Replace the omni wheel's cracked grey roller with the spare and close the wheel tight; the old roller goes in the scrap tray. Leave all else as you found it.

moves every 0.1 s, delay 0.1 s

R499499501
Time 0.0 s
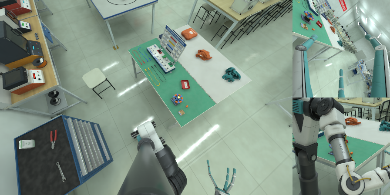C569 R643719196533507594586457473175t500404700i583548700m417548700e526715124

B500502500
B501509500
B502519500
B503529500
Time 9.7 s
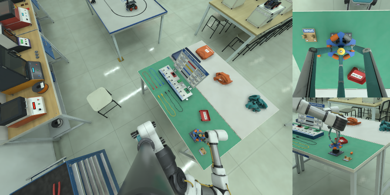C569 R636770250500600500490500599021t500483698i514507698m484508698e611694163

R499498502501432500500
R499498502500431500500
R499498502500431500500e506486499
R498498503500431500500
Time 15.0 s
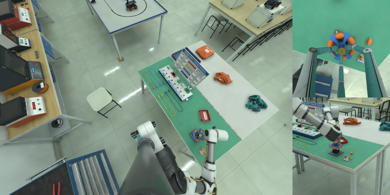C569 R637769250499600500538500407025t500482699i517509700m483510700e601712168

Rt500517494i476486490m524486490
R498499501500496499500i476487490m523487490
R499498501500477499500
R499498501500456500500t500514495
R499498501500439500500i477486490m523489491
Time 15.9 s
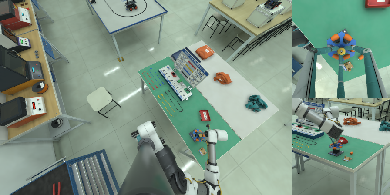C569 R637769250500600500592500461021t500484698i514509699m484507699e605706165

R499498501500429500500t500513496i481487492m523493492
R499498502500429500500t500515495i479486490m526492490
R499498502500429500500
R498498502500429500500
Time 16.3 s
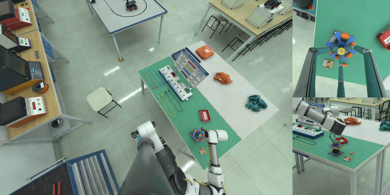C569 R637770250500600500595500531021t500483698i515508699m484507699e608700164

R498498502500429500500m525493490
R498498502500429500500
R498498502500429501500
R498498502500429501500e507484497
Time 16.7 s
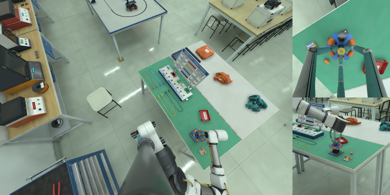C569 R637770250501600500534500594021t500483698i515508698m485507699e610696163

R498498502500429500500
R498498502500429500500
R497498502500429500500
R498498502500429500500m524494491
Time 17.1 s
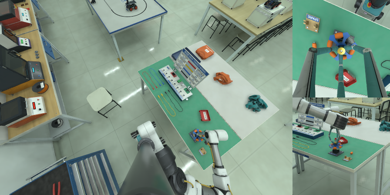C569 R637770250500600500456500590021t500483698i515507699m485507698e612691163

R497498502500429500500
R497498501500429500500
R497498501500429501500
R497498501500429501500i476488490e505486498
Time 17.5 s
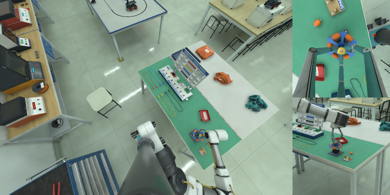C569 R636769251500600500405500530021t500483698i516507699m486508698e614687163

R498498501500429500500
R498498501500429500500
R498498501500429500500
R498498500500429500500m522491491
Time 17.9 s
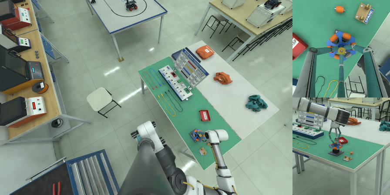C569 R636769251500600500408500461021t500484698i516507699m486508698e616683163

R498498500500433500500
R498498500500452500500
R499498500500473500500
hold
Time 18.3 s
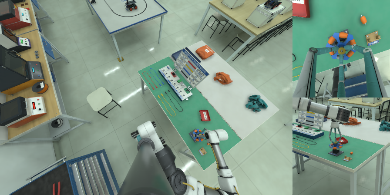C569 R636769251500600500469500405021t500484698i516508699m486508698e617681163

Ri475488490
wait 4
R499497500
hold
hold
R499497500500523500500t500507498i487494496m512495496
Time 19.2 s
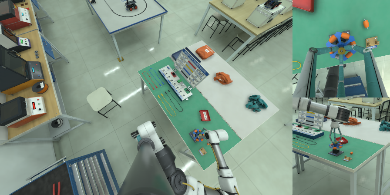C569 R636769250500600500477500403021t500484698i516508699m486508698e617680162

R499497500500545500500t500501500i500500501m501500500
R499498500500563500500t500499500i501501500m499500500e497505497
R499498500500569500500t500499500m499501500
R498499500500570500500t500498499i501501499m498501499
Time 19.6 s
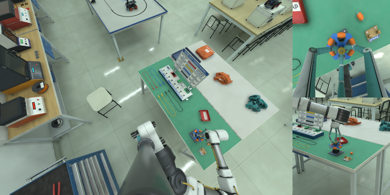C569 R637769250500600500442500418024t500482698i518508700m485509699e616682162

R498499500500571500500i501502500
R498499501500571500500i501501500
R499499501499571500500t500499501i501501500m498501501
R499499501499571500500i501501500
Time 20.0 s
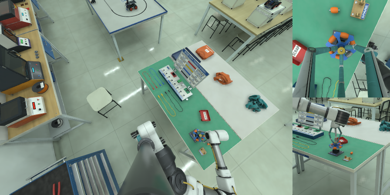C569 R637769250500600500401500485028t500480697i519510699m483510698e615685162

R499499501499571500500t500499501m498501501
R498499500500571500500t500498501i501501500m498500500e495509498
R498499500500571499500t500497501m498500500
R498498500500571499500i501501500
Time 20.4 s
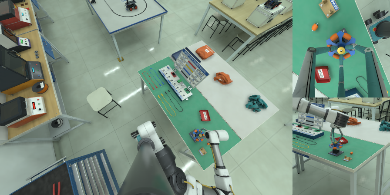C569 R637769250499600500421500561031t500479699i520511699m481511699e614689162

R498499501500571500500m499501500
R499499501500570500500
R499499501500570500500
R499499500500571500500e495511500
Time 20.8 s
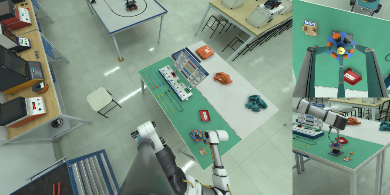C569 R637769250500600500490500599035t500477699i521512699m479512699e612693162

R498499500500571500500
R499499500500571500500
R499498501500571500500
R499499501500571500500
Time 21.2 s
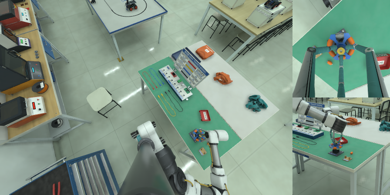C569 R637769250500600500565500576035t500477699i521512699m479512699e610697162

R498499501500571500500
R498499500499571500500
R498499500500571500500e491514503
R498499500500570500500
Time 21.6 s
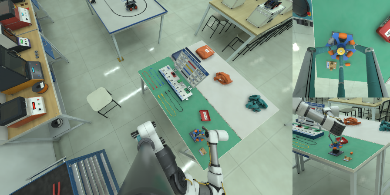C569 R637769250500600500600500505035t500477699i521512699m479512699e607702164

R499498500500570500500
R499499501499570500500
R499499501499567500500
R499499501499549499500
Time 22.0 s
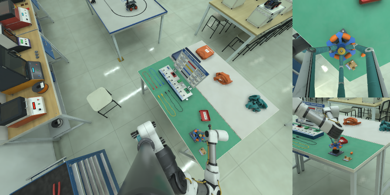C569 R637769250499600500573501432035t500477699i521512699m479512699e604708166

hold
R498499500500510499500
Rt500502500i498499500m502499500
Rt500508500i493497500m507496500
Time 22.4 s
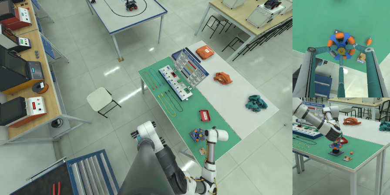C569 R637769250500600500539500408035t500477699i521512699m479512699e601712168

Rt500511500i490495500m510494500
Rt500504499i495497499m505497499
Rt500509496i487492495m513493495
Rt500516493i478487490m522488490
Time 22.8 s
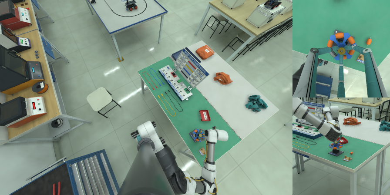C569 R637769250500600500538500407023t500483700i516509700m484509700e601712167

R499498501500496500500t500517493i477487490m523487490
R499498501500477500500
R499498500500456500500t500516495m522488491e511483492
R499497500500439500500t500515495i478486490m523489491
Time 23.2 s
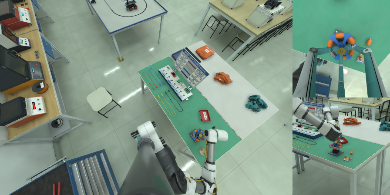C569 R637769250500600500543500410021t500485698i515510699m485508699e601712167

R499498500500432500500i479485490m524490490
R499498501500430500500
R499498501500429500500
R499497501501429501500i479486491m524491491
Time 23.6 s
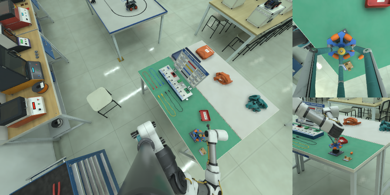C569 R637769250500600499592499461021t500484698i514509698m484507699e606705165

R499498501500429501500
R499498501500429500500e509480494
R499497502500429500500
R499497502501429500500i479485491m525492491
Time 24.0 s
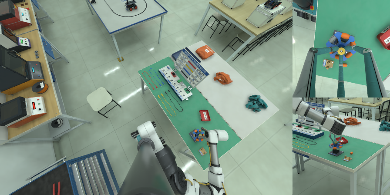C569 R637769250500600499592500540021t500484698i514509699m484507699e608700164

R499498502501429501500
R499497502500429500500
R498498502500429500500
R498498502500429500500
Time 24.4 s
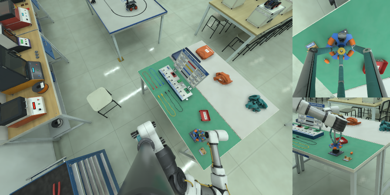C569 R637769250500600500534500594021t500484698i515508699m485508699e611695163

R498498502500429500500
R498498502500429500500
R498498502500429500500
R498498501500429500500e506485498
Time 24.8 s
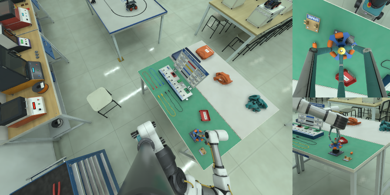C569 R637769250500600500456500590021t500484698i516508699m486508699e612691162

R497498501500429500500i477487490m522491491
R497498501500429500500
R498498501500429500500t500514495i478489491m519492492
R498498501500429500500t500516495i476488490m521490491
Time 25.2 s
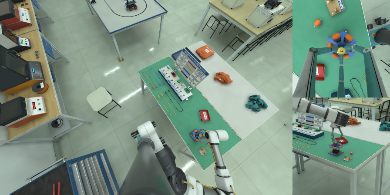C569 R636769251500600500405500530021t500484698i516507699m486508699e614686162

R498498500500429500500
R498498500500429500500t500513496i479489491m518492493
R498498500500429500500t500510498i483491494m515495495
R498498500500429500500
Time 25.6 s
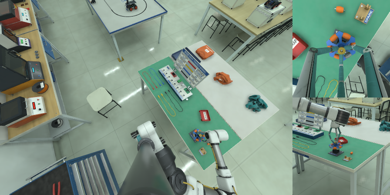C569 R636769251500600500413500451021t500484698i516508699m486508699e616683162

R499498500500433500500t500510497e504488500
R499498500500452500500i483491493
R499498500500474500500
hold
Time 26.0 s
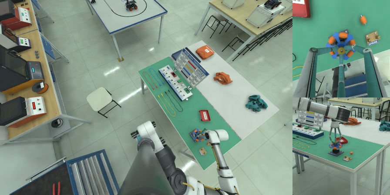C569 R636769250500600500469500405021t500484699i516509699m485509699e617680163

hold
hold
hold
R499498500500522500500t500505498i492495497m508497497
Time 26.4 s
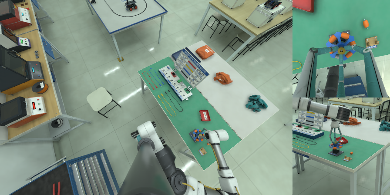C569 R636769250500600500477500403021t500484699i516509699m485509699e617679162

R499498500500545500500t500501500i500500501m501500500
R499498500500563500500t500499500i500501500m499500500
R499498500500569500500t500499500i501502500m498500500
R498499500500570500500t500498500m498500500
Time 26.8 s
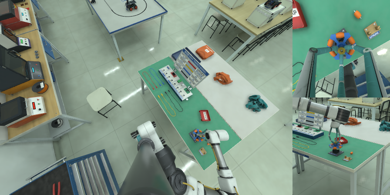C569 R637768250500600500434500425025t500482699i517509700m484510699e617681162

R498499501499571500500t500498500i502502500m498501500
R498499501499571500500t500497500i502501500m498501500e497508500
R499499501499571500500i502501500m498502500
R499499501500570499500t500498500m498501500
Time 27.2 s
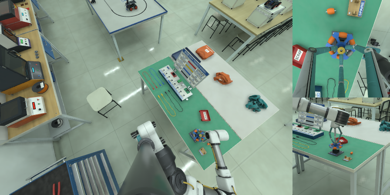C569 R637768250499600500400499495030t500479699i519511699m482511699e615685162

R499499500500570499500t500498500i501501500m498501500
R498499500500571500500
R499499501500571500500
R499499501500571500500
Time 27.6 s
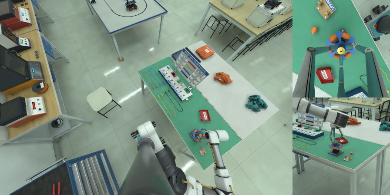C569 R637769250500600500421500561034t500477699i520512699m480512699e614688162

R498499501500571500500
R498498501500571500500e495509500
R498498500500571500500
R499499500500571500500
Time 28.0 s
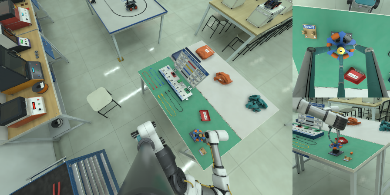C569 R637769251500600500500500600034t500477699i521512699m479512699e612693162

R499500500500570500500
R499499500499570500500
R499499501500570500500
R498499501500571500500e493514502
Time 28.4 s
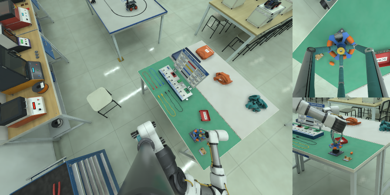C569 R637769250500600500572500570034t500477699i521512699m479512699e610697163

R498499500500571500500
R498498500500571500500
R499498501500571500500
R499499501500571500500
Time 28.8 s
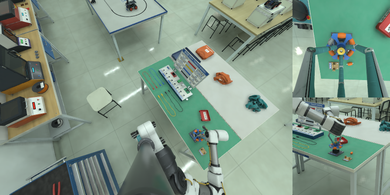C569 R637769250500600500600500496034t500477699i521512699m479512699e607702164

R499499501499571500500e491516505
R498499500499571500500
R498499500499567500500
R498499500500548499500
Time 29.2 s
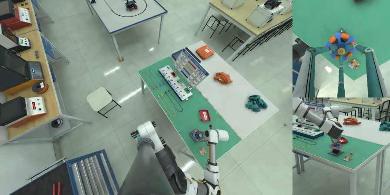C569 R637769250499600500566500425034t500477699i521512699m479512699e604708166

R499499500500526499500
hold
Rt500501501i498499500m502499500
Rt500507501i493496500m507496500
